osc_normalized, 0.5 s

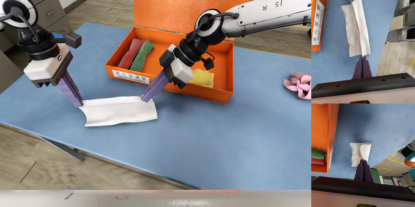R 429 31 89, -17 62 -77, -98 -9 15, 2. L 412 245 86, -13 -7 -99, -99 -9 14, 2. Base. Head 0 55. Camera 142 0 461, 57 0 -82, 0 -100 0

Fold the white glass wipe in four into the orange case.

[0.136, 0.021, -0.182, -0.133, 0.101, 0.016, 0.99, 0.143, 0.014, -0.178, -0.012, 0.113, -0.001, 1.00, 0.000, 0.000, 0.000, 0.000, 0.000]
